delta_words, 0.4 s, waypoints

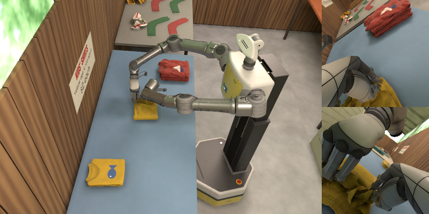R -111 1537 1445, 1 94 -34, 4 -34 -94, 0, tips 19 54 130, 26 64 137, 5 59 135, -11 54 132. L 8 1539 1450, 2 99 -15, 11 -15 -98, 0, tips 20 -56 130, 27 -65 136, 5 -57 133, -12 -56 131. Base. Camera 1590, 3 74 67, 100 -4 0

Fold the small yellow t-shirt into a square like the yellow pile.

R left 2 up 1 near 1t504531480i494469485m500486492r500500500 L up 1 near 1t504470480i494529486m500509495r500499500 B500500500
